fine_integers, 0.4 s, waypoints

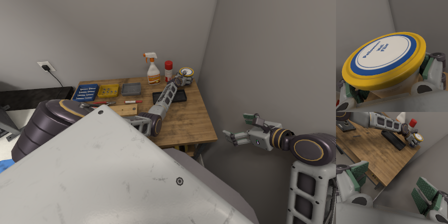R 465 -16 252, 31 67 -68, 95 -28 15, 112. L 844 458 61, 93 11 -34, 12 -99 0, 105. Camera 87 49 699, 47 38 -80, 62 -78 0
46518,-1585,25203,-20239,-16197,-10089,11191,84450,45767,6108,-25154,-1486,-17621,10514

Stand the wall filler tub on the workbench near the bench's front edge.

46340,-1653,25284,-20226,-16186,-10098,11194,83880,45830,8860,-25068,-1514,-17697,10097
